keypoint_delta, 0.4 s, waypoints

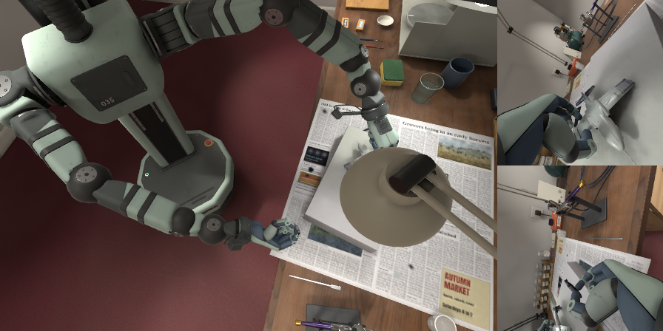R 61 643 139, 90 -24 37, 41 76 -50, 0, tips 14 28 90, 16 44 92, 6 38 53, -8 36 47. L 308 691 352, 26 96 -11, -31 19 93, 11, tips 15 -22 91, 15 -54 92, 5 -37 57, -8 -35 51. Camera 1522, -8 90 43, 100 9 0

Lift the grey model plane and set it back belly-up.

R500500500502503498498496502t501504498i501495497m500500500r500500500 L500484500503499490496503511t501496498i501506498m500500501r500500500
